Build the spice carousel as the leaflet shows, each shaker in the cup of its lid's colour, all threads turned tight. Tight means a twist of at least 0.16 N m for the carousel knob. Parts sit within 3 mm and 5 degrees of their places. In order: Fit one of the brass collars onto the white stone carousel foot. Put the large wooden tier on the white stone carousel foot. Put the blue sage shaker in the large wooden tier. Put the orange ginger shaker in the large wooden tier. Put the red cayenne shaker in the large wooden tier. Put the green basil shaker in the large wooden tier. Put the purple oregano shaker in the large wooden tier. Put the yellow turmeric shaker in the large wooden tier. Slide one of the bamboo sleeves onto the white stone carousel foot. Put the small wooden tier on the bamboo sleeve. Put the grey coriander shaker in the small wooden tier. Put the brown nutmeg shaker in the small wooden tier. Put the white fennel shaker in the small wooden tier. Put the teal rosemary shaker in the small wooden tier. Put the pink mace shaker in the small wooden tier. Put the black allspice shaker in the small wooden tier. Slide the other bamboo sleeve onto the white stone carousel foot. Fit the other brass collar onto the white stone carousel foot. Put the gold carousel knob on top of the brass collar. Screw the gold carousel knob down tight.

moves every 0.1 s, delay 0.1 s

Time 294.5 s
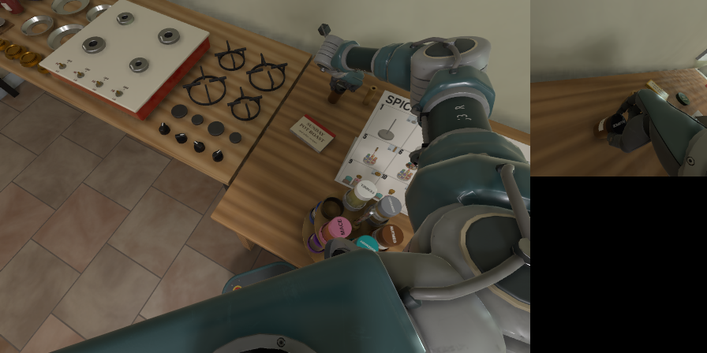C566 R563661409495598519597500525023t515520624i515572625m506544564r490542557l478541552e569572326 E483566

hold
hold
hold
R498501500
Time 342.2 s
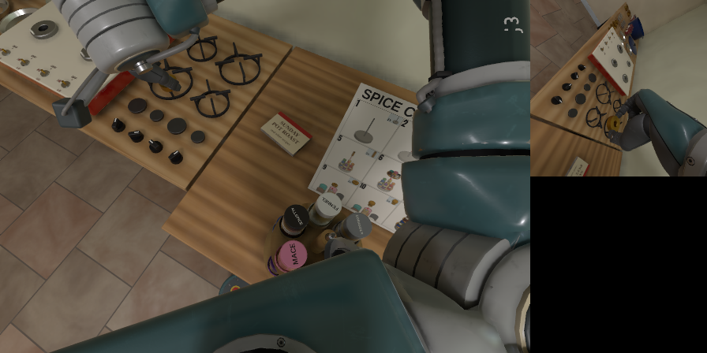C566 R456581333525591532422500562015t515525624i515566626m506545563r490542556l478541551e539519330 E483566

R501499497t501509498i501490497r500501500 B451481475
Rt501506499i501494498 B445479471
Rt500505499i500495499m500500502r500500501l500500501 B440478468
Rm500500503r500499502l501499502 B437477466
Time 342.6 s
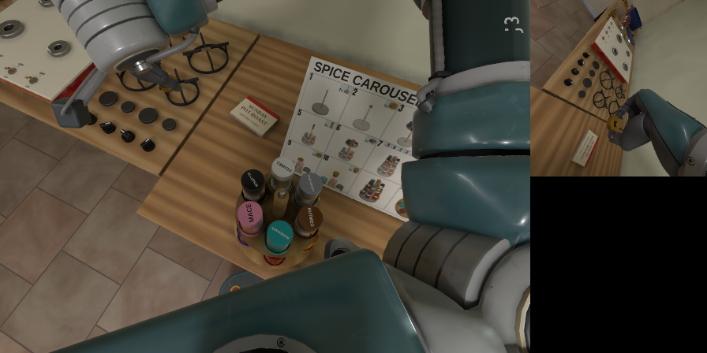C566 R455581333525591532422500562016t516525624i515567625m506545563r490543556l478541551e536519332 E483566

Rr500499502 B436477466
Ri501494499m500500502r500500502l501499502 B437477466
B440477468
B444479470
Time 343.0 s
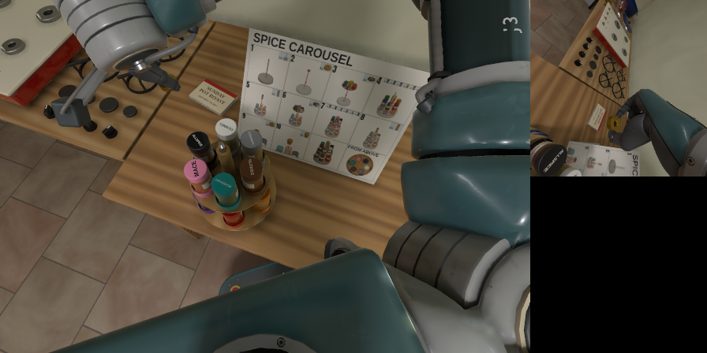C566 R455581334525591532422500562016t515525624i515567626m506544566r490542559l479540553e536519333 E483566

B449481473
B457484477
B466487482
B476490487
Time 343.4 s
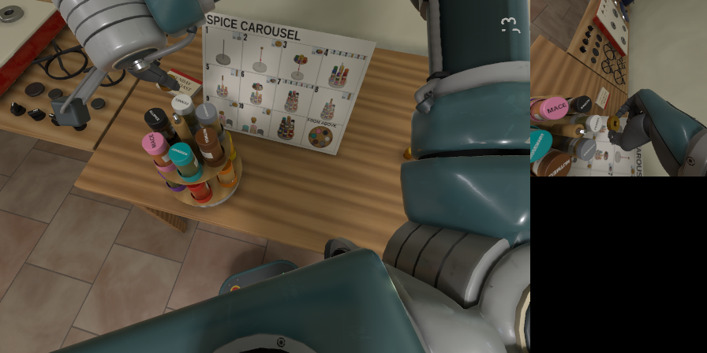C566 R455581334525591532422500562016t515525624i515567626m506544566r490542559l479540554e537519333 E483566

B486494492
hold
hold
hold
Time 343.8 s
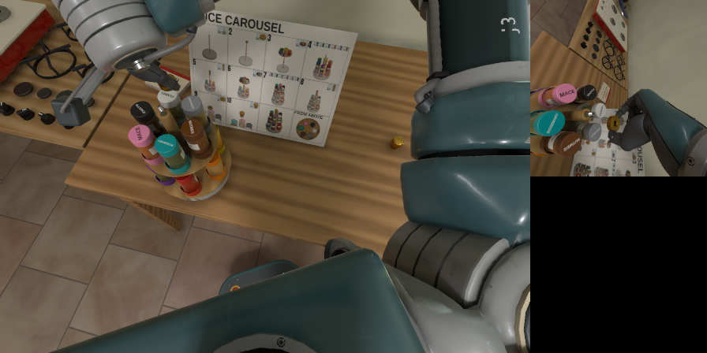C566 R455581334525591532422500562016t515525624i515567626m506544566r490542559l479540554e539519330 E483566

hold
hold
hold
hold
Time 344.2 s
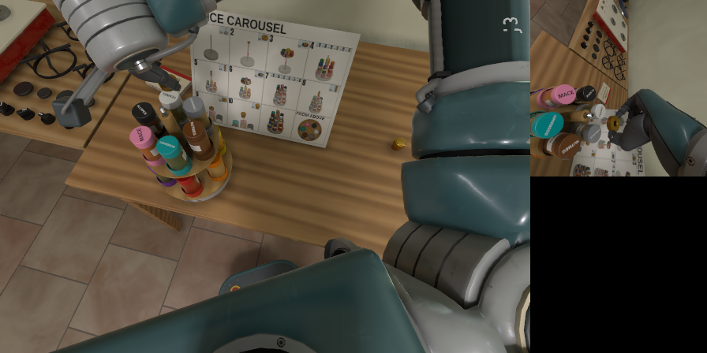C566 R455581334525591532422500562016t515525624i515567626m506544566r490542559l479540554e540519330 E483566

hold
R498495499500496500500
R498491498500492500500
R498491498500487500500
